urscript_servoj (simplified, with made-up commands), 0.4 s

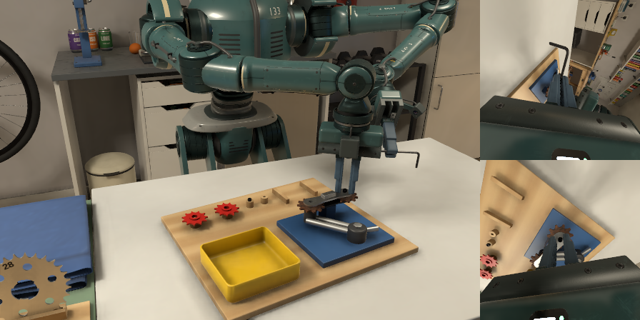R joints 84 -3 -83 49 -99 91 -94, 556 31 886, 0 0 -100, 56 83 0, 14. L joints 104 57 -126 126 9 -40 4, 515 160 926, 80 -35 -49, 45 -19 87, 3. Torso joints 348. Base. Camera 1187 -393 1271, -87 29 -41, 32 95 -1
right: servoj([1.4598, -0.0535, -1.4539, 0.8628, -1.7340, 1.5959, -1.6408])
right: rq_move(223)
left: servoj([1.8068, 0.9934, -2.2007, 2.1946, 0.1533, -0.6921, 0.0684])
left: rq_move(248)
set_torso([0.348])
set_base([0.000, 0.000, 0.0000])

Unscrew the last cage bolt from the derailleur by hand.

right: servoj([1.4496, -0.0509, -1.4329, 0.8723, -1.7598, 1.6038, -0.6671])
left: rq_move(254)
